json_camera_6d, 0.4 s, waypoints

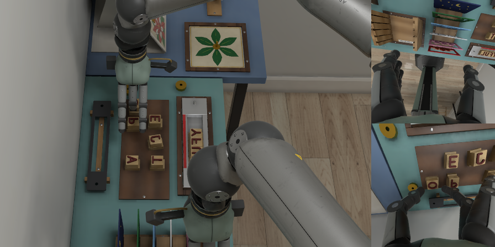R -121 -64 1420, -6 59 81, 2 81 -59, 35, tips 0 -27 145, 23 100 131, 0 25 147, -23 103 129. L 30 196 1026, -5 55 84, -9 -83 54, 126, tips 0 76 145, 23 -74 147, 0 -74 147, -23 -74 147. Base. Camera 1214, 5 -55 -84
{"right": {"position": [-0.121, -0.064, 1.420], "rotation": [0.998, 0.016, 0.057, 0.021, 0.810, -0.586], "gripper": 0.035, "thumb": [0.000, -0.027, 0.145], "index": [0.023, 0.100, 0.131], "middle": [0.000, 0.025, 0.147], "ring": [-0.023, 0.103, 0.129]}, "left": {"position": [0.030, 0.196, 1.026], "rotation": [-0.995, 0.051, -0.088, -0.091, -0.835, 0.543], "gripper": 0.126, "thumb": [0.000, 0.076, 0.145], "index": [0.023, -0.074, 0.147], "middle": [0.000, -0.074, 0.147], "ring": [-0.023, -0.074, 0.147]}, "base": [0.000, 0.000, 0.000]}

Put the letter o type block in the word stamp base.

{"right": {"position": [-0.121, -0.052, 1.438], "rotation": [0.998, 0.008, 0.061, 0.029, 0.810, -0.586], "gripper": 0.035, "thumb": [0.000, -0.027, 0.145], "index": [0.023, 0.102, 0.129], "middle": [0.000, 0.025, 0.147], "ring": [-0.023, 0.103, 0.129]}, "left": {"position": [0.030, 0.196, 1.026], "rotation": [-0.995, 0.051, -0.087, -0.091, -0.835, 0.543], "gripper": 0.126, "thumb": [0.000, 0.076, 0.145], "index": [0.023, -0.074, 0.147], "middle": [0.000, -0.074, 0.147], "ring": [-0.023, -0.074, 0.147]}, "base": [0.000, 0.000, 0.000]}
